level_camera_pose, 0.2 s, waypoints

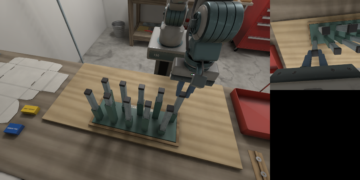R 157 336 260, 0 100 0, -97 0 24, 20. Base. Camera 559, -1 77 63, 100 1 0
R539584315500600500403500524020 B500500500

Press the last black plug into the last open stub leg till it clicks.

R540584315501600500403501524000
